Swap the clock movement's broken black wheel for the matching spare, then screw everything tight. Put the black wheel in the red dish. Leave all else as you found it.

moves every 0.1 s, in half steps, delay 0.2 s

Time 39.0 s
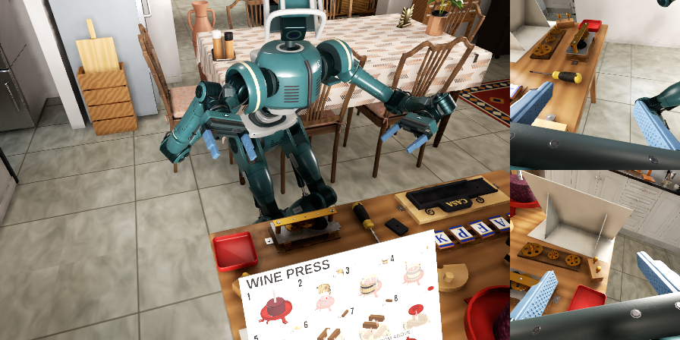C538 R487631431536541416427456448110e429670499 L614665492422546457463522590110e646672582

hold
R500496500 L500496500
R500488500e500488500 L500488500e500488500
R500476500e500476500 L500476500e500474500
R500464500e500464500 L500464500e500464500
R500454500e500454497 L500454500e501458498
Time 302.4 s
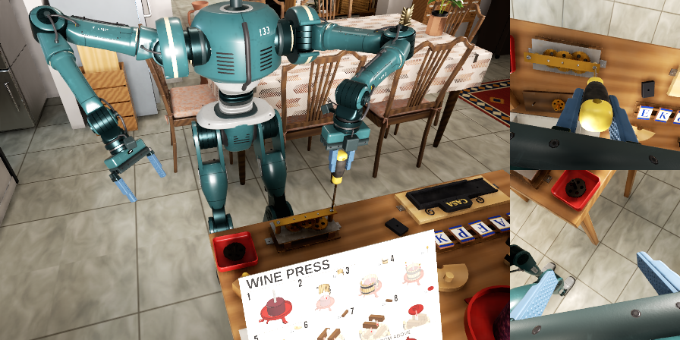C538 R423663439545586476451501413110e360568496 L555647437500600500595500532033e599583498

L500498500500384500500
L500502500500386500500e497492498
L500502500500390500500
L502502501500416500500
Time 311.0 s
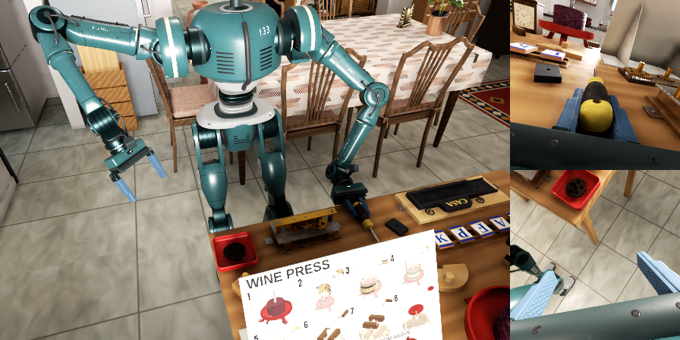C538 R423663440545586476451501413110e360568496 L583703447521504402402500479033e601637528

hold
L500500500500500500514
hold
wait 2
L497498510
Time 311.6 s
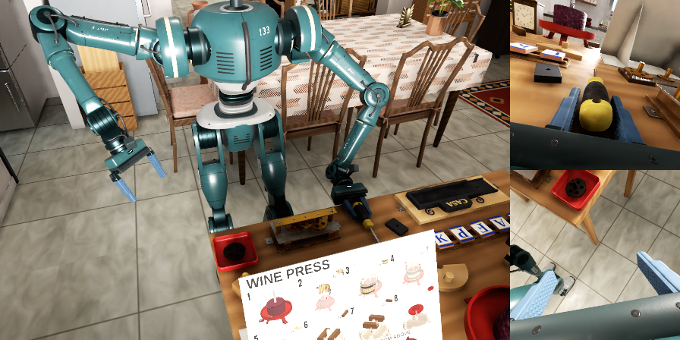C538 R423663440545586476451501413110e360568496 L583703447521505402402500479046e601637528

L491492536
L487478558504500501500
L489456562512498504500
L494436548521496505540
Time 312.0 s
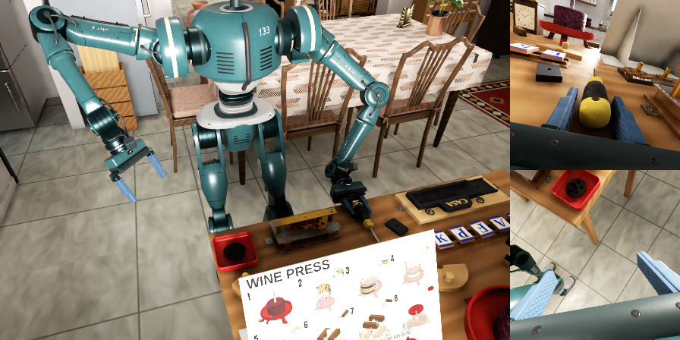C538 R423663439545586476451501413110e360568496 L582702450521505402402500479047e602636530

L497420528528494509540
L498416513530494510540
L496422509527496510540e531426535
L497438508524498508540
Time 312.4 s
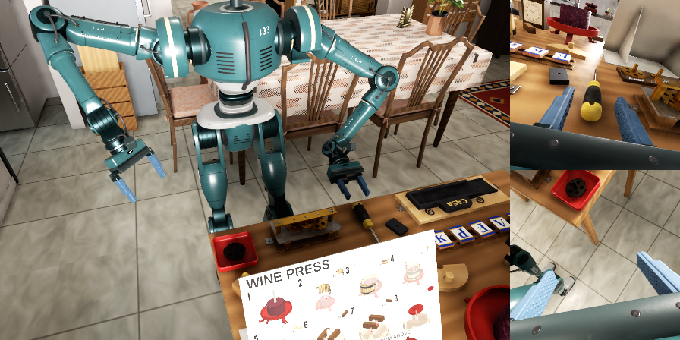C538 R423663440545586476451501413110e360568496 L581690461524519405403499476061e611624540

L498456506518498506500
L499472504509498504500
L499486502
hold
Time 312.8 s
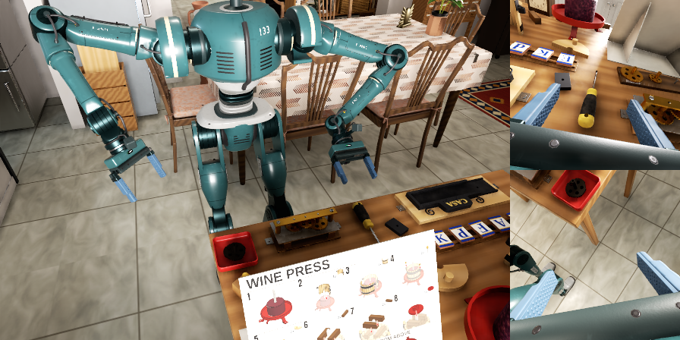C538 R423663439545586476451501413110e360568496 L580676462524537410404498473097e616611547

L501500498500500500500
hold
hold
hold
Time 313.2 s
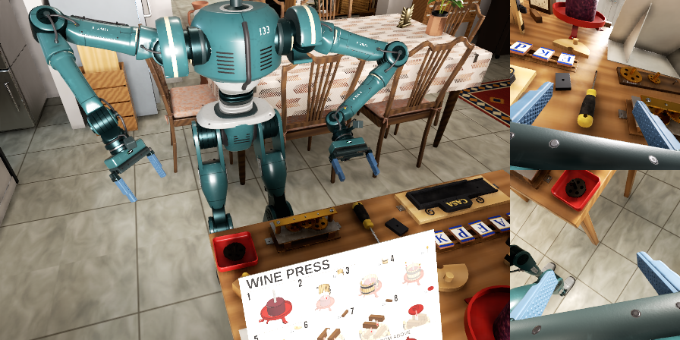C538 R423663439545586476451501413110e360568496 L580674463524539411404497473110e616610548

hold
hold
hold
hold
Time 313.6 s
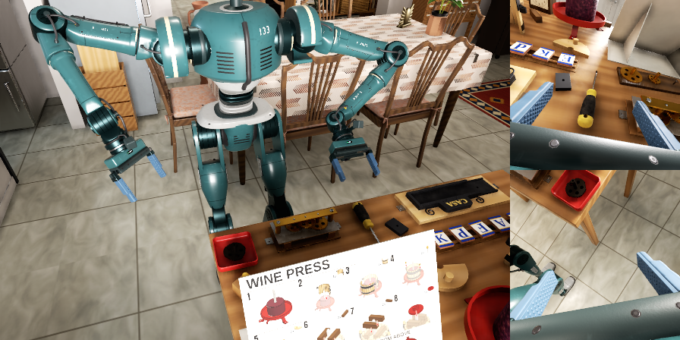C538 R423663440545586476451501413110e360568496 L581674462524539411404497473110e616610548

hold
hold
hold
hold
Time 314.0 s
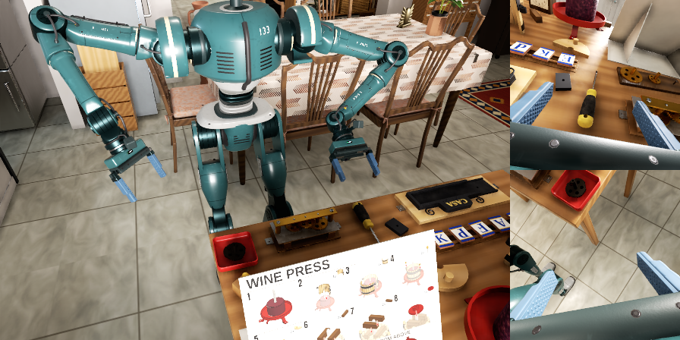C538 R423663440545586476451501413110e360568496 L581674462524539411404497473110e616610548

done
